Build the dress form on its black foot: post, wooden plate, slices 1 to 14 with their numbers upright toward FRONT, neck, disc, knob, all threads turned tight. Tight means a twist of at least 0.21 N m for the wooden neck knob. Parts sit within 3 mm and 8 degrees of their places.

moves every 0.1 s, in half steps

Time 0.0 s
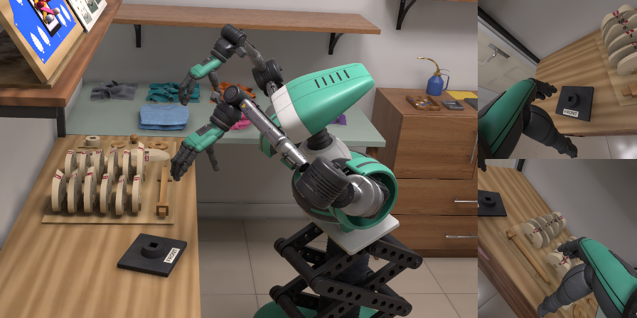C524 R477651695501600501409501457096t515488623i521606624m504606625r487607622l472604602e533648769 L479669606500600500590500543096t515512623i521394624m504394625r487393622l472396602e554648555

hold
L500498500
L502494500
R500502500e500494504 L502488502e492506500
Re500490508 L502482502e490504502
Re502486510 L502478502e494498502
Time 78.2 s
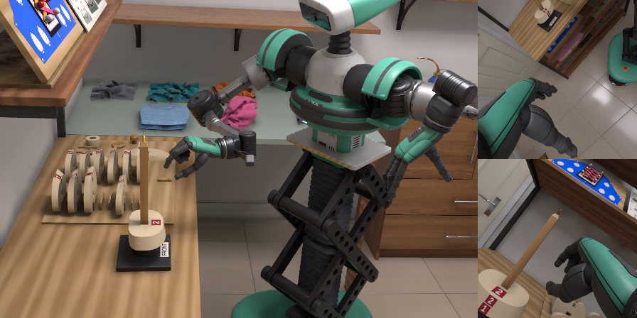C524 R464673611429565474439424477017t515524624i515570625m506544574r490541566l479539560e480662709 L603636536534594495593466487096t515512623i521394624m504394625r487393622l472396602e663614585

hold
hold
hold
hold
hold
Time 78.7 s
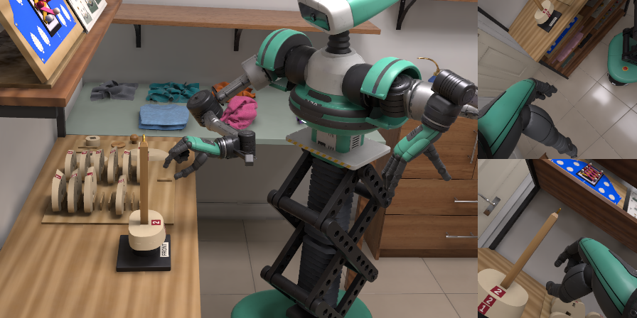C524 R463673612429565474439424477017t515524624i515570625m506544574r490541566l479539560e480662709 L602636537534594495593466487096t515512623i521394624m504394625r487393622l472396602e663614585

hold
R496500504
R484500520500500494500
R469500540500502490500
R449502565500504484500
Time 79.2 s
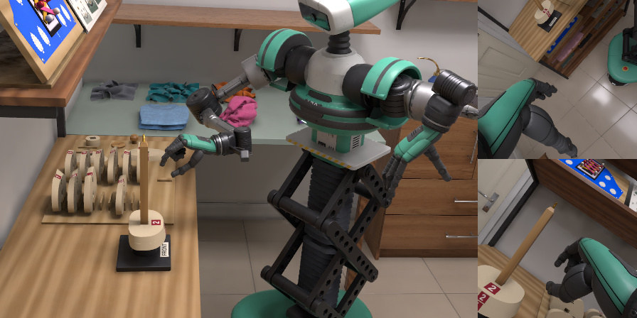C524 R459674617432568474435427478017t515524624i515570625m506544574r490541566l479539560e479662714 L602636537534594495593466487096t515512623i521394624m504394625r487393622l472396602e663614585

R435502583498504478500e479472592
R427504593498504474500e481460604
R425502595500506474500e485450606
R425502595500506474500e493446604
R425504595500506474500e501440602
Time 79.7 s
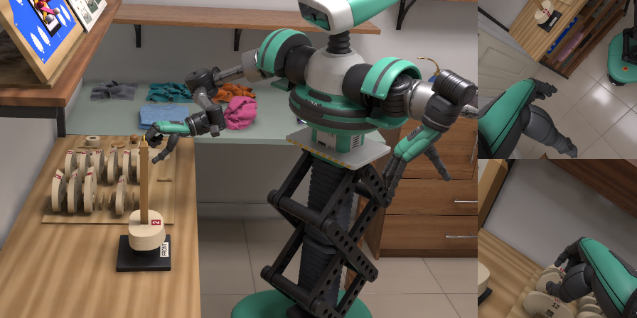C524 R442675640447581476420443482017t515524624i515570625m506544574r490541566l479539560e475652738 L602636537534594495593466487096t515512623i521394624m504394625r487393622l472396602e663614585

R425504595500504474500e507434598
R425502595500504474500e513426592
R425506595500504474500e519426582
R423504595500506476500
R423508595500506474500
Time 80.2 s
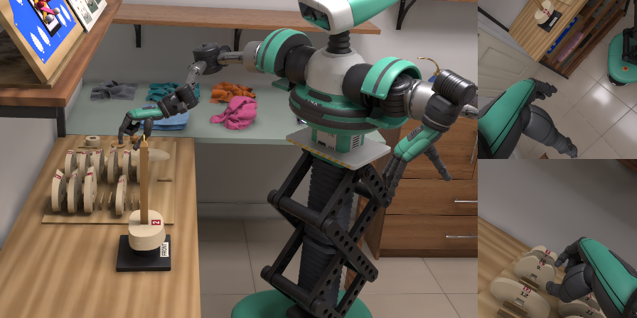C524 R424677664465591477409462486017t515524624i515570625m506544574r490541566l479539560e479635760 L602636537534594495593466487096t515512623i521394624m504394625r487393622l472396602e663614585

R425514593500504474500
R425518593498504474500
R425524593498504474500
R427530593498504474500
R429538589498504474500
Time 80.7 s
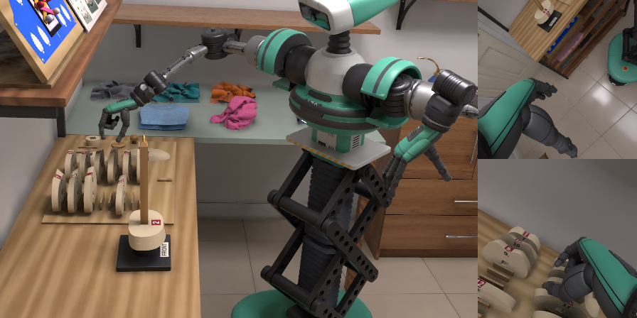C524 R406683687486596476402483489017t515524624i515570625m506544574r490541566l479539560e484623770 L602636537534594495593466487096t515512623i521394624m504394625r487393622l472396602e663614585

R431544585498504474500
R435548579498504476500
R451544563498502480500
R467534542498502486500
R484518522
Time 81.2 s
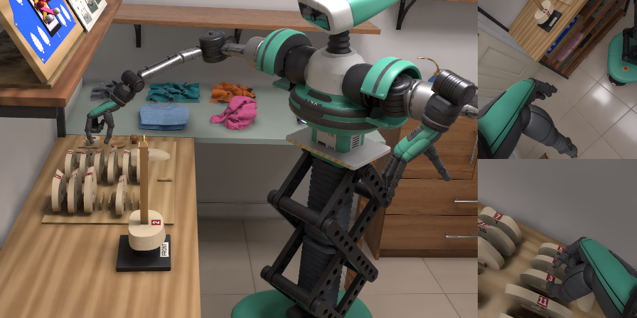C524 R394693702502597474400500492017t515524624i515570625m506544574r490541566l479539560e483626768 L602636537534594495593466487096t515512623i521394624m504394625r487393622l472396602e663614585

R494506508
hold
R502500498500500500500
hold
R500500500
hold
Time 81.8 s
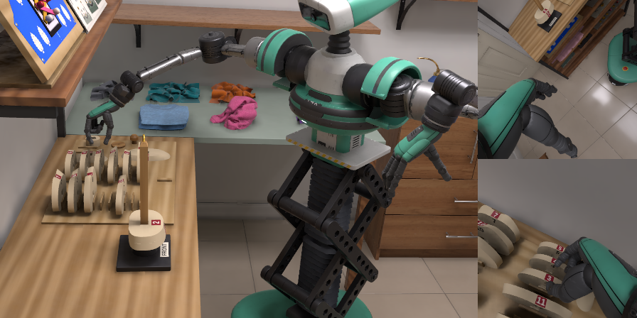C524 R394693703502597474400500492017t515524624i515570625m506544574r490541566l479539560e483626768 L602636537534594495593466487096t515512623i521394624m504394625r487393622l472396602e663614585

R500510500
R500532500
R500550500
R500552500
R500538500
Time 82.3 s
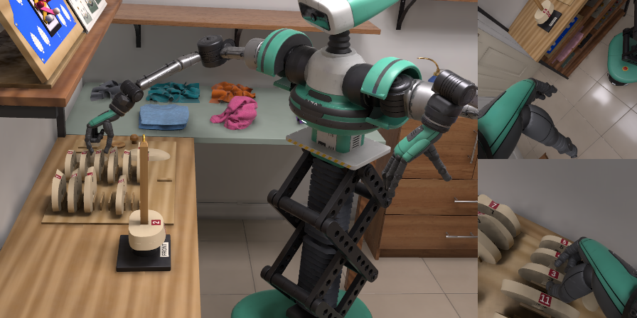C524 R394702703502597474400500492017t515524624i515570625m506544574r490541566l479539560e482629766 L602636537534594495593466487096t515512623i521394624m504394625r487393622l472396602e663614585

R500518500
hold
hold
Rt500505500i500496500
hold
Rt500505500i500496500
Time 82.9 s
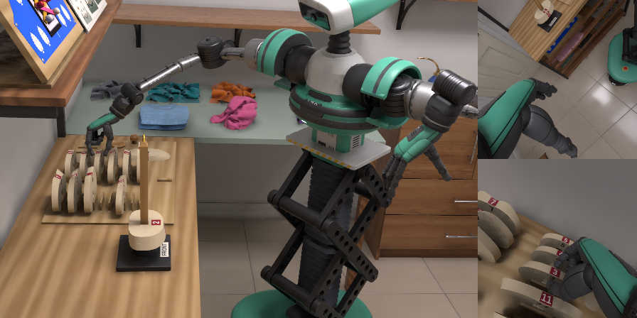C524 R394704703502597474400500492013t515527624i515567625m506544574r490541566l479539560e482630766 L602636537534594495593466487096t515512623i521394624m504394625r487393622l472396602e663614585

Rt500504500i500496500
Rt500504500i500496500
Rt500504500i500496500
Rt500504500i500495500
Rt500505500
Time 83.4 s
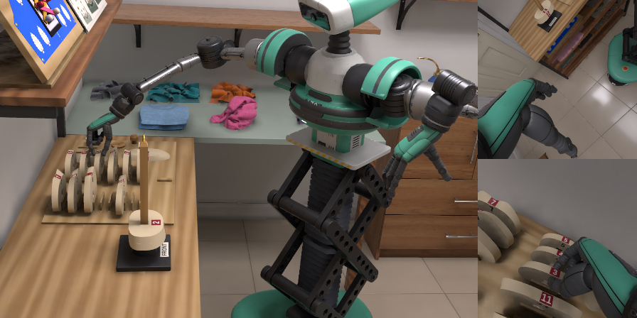C524 R394704703502597474400500492005t515532625i515562626m506544574r490541566l479539560e482630766 L602636537534594495593466487096t515512623i521394624m504394625r487393622l472396602e663614585

Rt500504499i501496499m500500499
Rt501510497i502491497m500500497r500500497l500500498
Rt501514495i502486495
Rm500500497r500500497l501500497
Rt501515495i502485495m500500497r500500497
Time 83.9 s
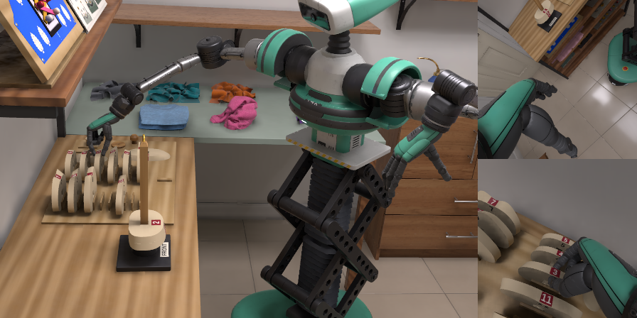C524 R394704703502597474400500492003t515534624i515561625m507544572r490541563l479539557e482630766 L602636537534594495593466487096t515512623i521394624m504394625r487393622l472396602e663614585

Rm500500497r500500497l501500498
Rm500500497r500500497l500500498
hold
Rm500500497r500500497l500500498
R500496500
R500474500m500500497r500501497l500501498
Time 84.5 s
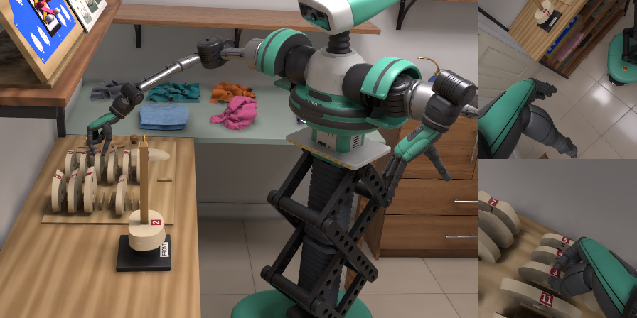C524 R394704703502597474400500492003t515534624i515561625m507544566r490540558l479539554e482630766 L602636537534594495593466487096t515512623i521394624m504394625r487393622l472396602e663614585

R500448502
R500420502m500500497l500501498
R500406502
R500400500m500501498r499501499l500501499
R502400498500498500500
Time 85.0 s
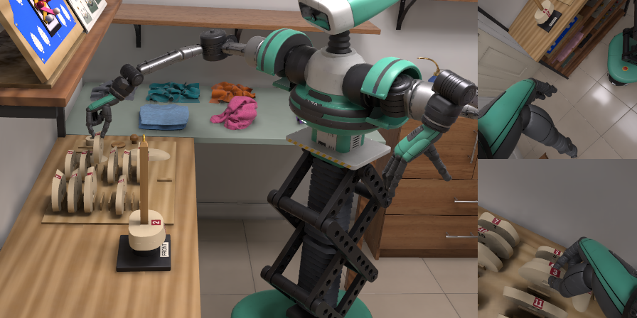C524 R394685703502597474400500492003t515534624i515561625m507544563r490541556l478541551e484624769 L602636537534594495593466487096t515512623i521394624m504394625r487393622l472396602e663614585

R508402488500498506500
R516410474500500512500
R527428448500502524500
R539446425500502536500
R547456411501500542500
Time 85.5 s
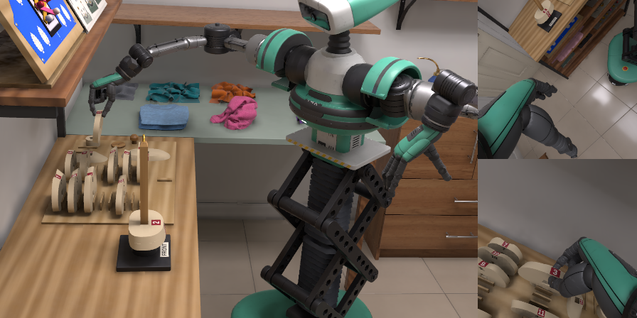C524 R398665694487596475401484493004t515534624i515561625m507545562r490542556l478541551e486619771 L602636537534594495593466487096t515512623i521394624m504394625r487393622l472396602e663614585

R549458409501500542500
R549460409499500542500
R549460411499500542500
R553460411499500542500e471542462
R557460409499500544500
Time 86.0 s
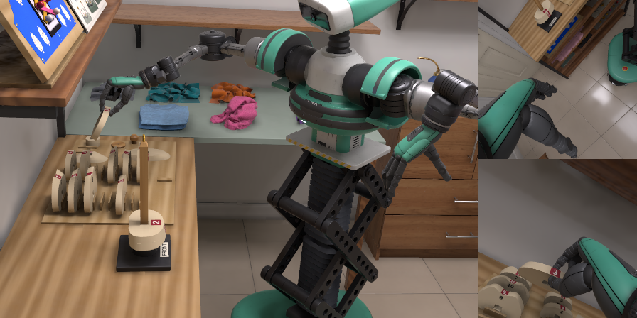C524 R409655671454585475413451493004t515534624i515561625m507545562r490542556l478541551e482626766 L602636537534594495593466487096t515512623i521394624m504394625r487393622l472396602e663614585

R563462407497500544500
R567466407497500542500
R571468409497500542500
R575470409497498542500
R579472411497498542500
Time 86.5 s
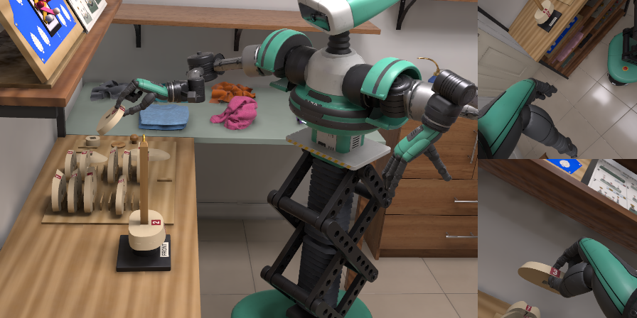C524 R425645648427562472437423494004t515534624i515561625m507545562r490542556l478541551e474642748 L602636537534594495593466487096t515512623i521394624m504394625r487393622l472396602e663614585

R581474411497498540500e489554406
R583474413497498540500e495544404
R585476415495496538500e501538404
R587478415495496538500e507536404
R585478415495496538500e511530404
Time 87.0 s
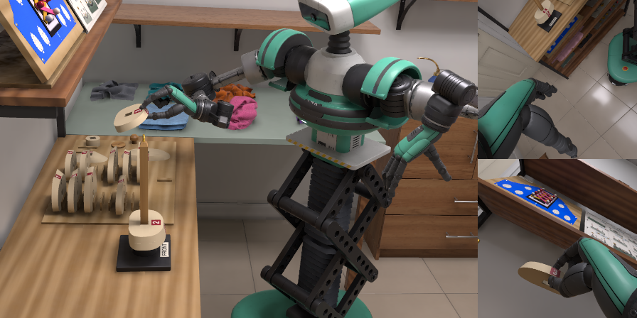C524 R445638626411534469466406496004t515534624i515561625m507545562r490542556l478541551e474654724 L602636537534594495593466487096t515512623i521394624m504394625r487393622l472396602e663614585

R579480413496496536500e515522404
R571484407496496534500e519514404
R545494397494496532500e523506404
R517502394494496526500e527500408
R499508410496496520500e523496428
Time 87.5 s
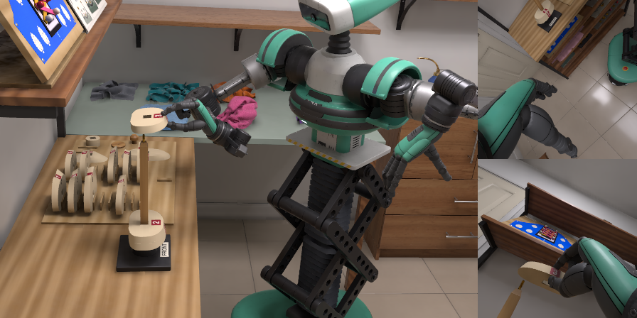C524 R459634602406506465494400499004t515534624i515561625m507545562r490542556l478541551e479657700 L602636537534594495593466487096t515512623i521394624m504394625r487393622l472396602e663614585

R495508434498496512500
R496504466
R498500488500498502500
hold
hold
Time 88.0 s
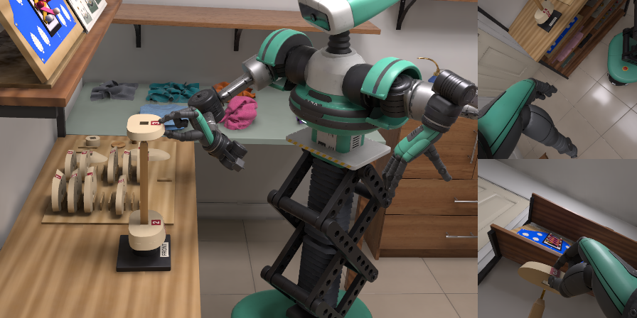C524 R459635593407500464500400500004t515534624i515561625m507545562r490542556l478541551e481656693 L602636537534594495593466487096t515512623i521394624m504394625r487393622l472396602e663614585

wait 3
R498500502
hold
hold
R500500500
hold
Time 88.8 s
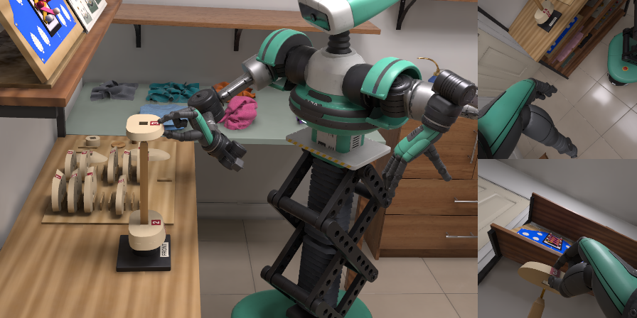C524 R458635593407500464500400500004t515534624i515561625m507545562r490542556l478541551e481656693 L602636537534594495593466487096t515512623i521394624m504394625r487393622l472396602e663614585

hold
R500514500498500502500
R500528500498500504500
R500538500498500504500
R500534500
R500532500
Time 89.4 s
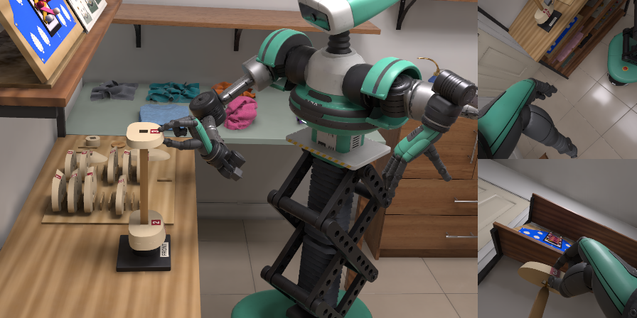C524 R458642593407497464502400501004t515534624i515561625m507545562r490542556l478541551e483659693 L602636537534594495593466487096t515512623i521394624m504394625r487393622l472396602e663614585

R500532500
R500532500
R500528500t502511497i502489497r500501500
R500516500t501504499i501496499
Rt500499500i500501500r500499500
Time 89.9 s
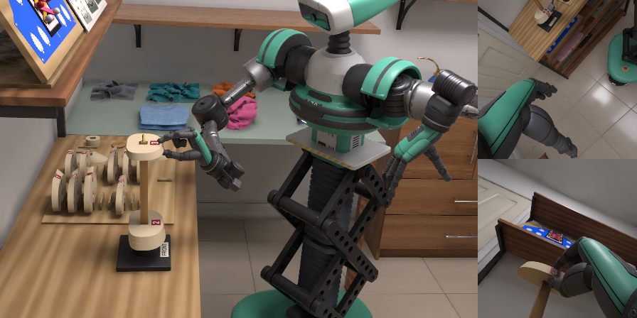C524 R458649593407497464502400501004t516534624i516561626m507545562r490542556l478541551e485661692 L602636537534594495593466487096t515512623i521394624m504394625r487393622l472396602e663614585

Rt499499500r500499500
Rt499498500i499501500
Rt500498500i500502500
R500500500t500494500i500506500m500500502r500500501l500499501
Rt500493500i500506500r500498503l501498503
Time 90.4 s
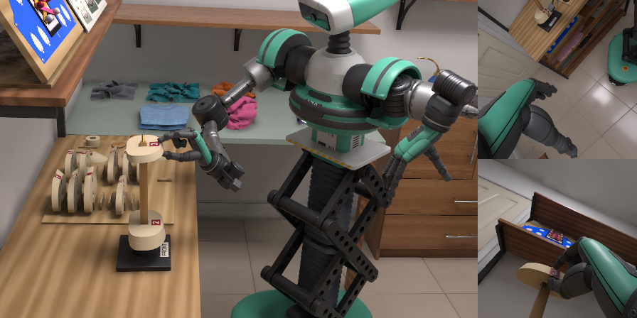C524 R458648593407497464502400501010t515530625i515565626m507545563r490541556l478541551e485661692 L602636537534594495593466487096t515512623i521394624m504394625r487393622l472396602e663614585

Rm500499507r500499506l501498505
Rr500499504
Rm499500506
Rr500501504l500500502
R500504502
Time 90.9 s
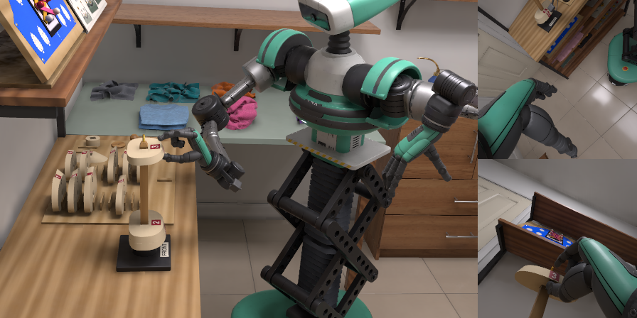C524 R458649593407497464502400501018t515524625i515569626m506544571r490540562l479539556e485661692 L602636537534594495593466487096t515512623i521394624m504394625r487393622l472396602e663614585

R500522502m500500502l500500502
R500546500r500500502l500500502e510510496
R500572500m500500502e518516492
R500586500502500498500
R502594500m500500502
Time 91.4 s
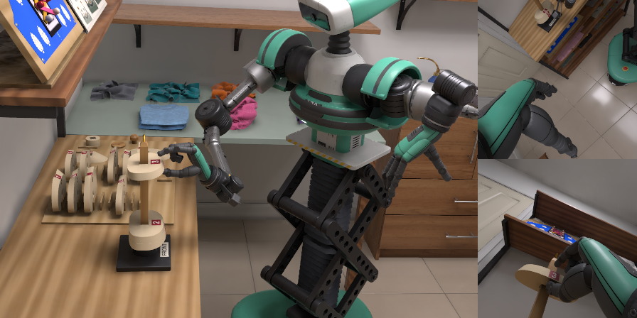C524 R458661593407498464502400501018t515524625i515570626m506544573r490541566l478539559e488664691 L602636537534594495593466487096t515512623i521394624m504394625r487393622l472396602e663614585

R502594500
R502594500500500496500
R500588500502500496500
R498568500504500492500
R496548500506500486500
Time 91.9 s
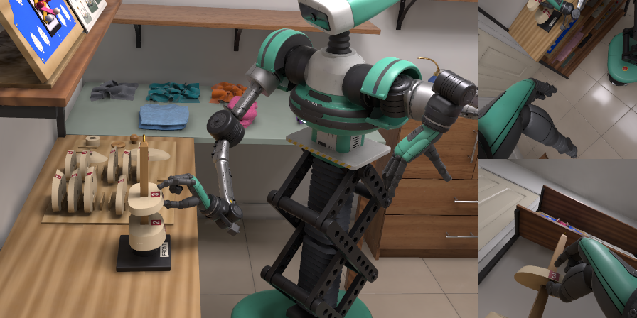C524 R459683593407501463499400499018t515524625i515570626m506544574r490541566l478539559e498671687 L602636537534594495593466487096t515512623i521394624m504394625r487393622l472396602e663614585

R494528500506500482500
R494520500508500482500
R492516500508500482500
R492516500508500480500
R492516500508500480500e490498510
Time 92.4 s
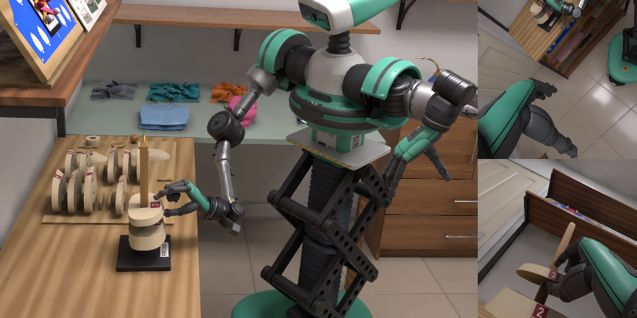C524 R457690593408517464484402494018t515524625i515570626m506544574r490541566l478539559e498672689 L602636537534594495593466487096t515512623i521394624m504394625r487393622l472396602e663614585

R496514500506500482500e490498508
R506512502506500488500
R516514502504500492500
R526512504
R530514504
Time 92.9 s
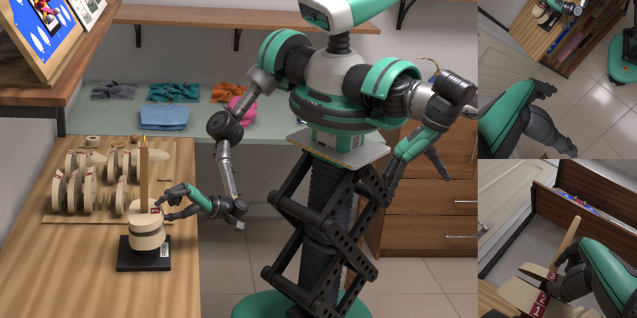C524 R459694593411528465474404490018t515524625i515570626m506544574r490541566l478539559e497673691 L602636537534594495593466487096t515512623i521394624m504394625r487393622l472396602e663614585

R532514504
R528514504
R518510502
hold
hold
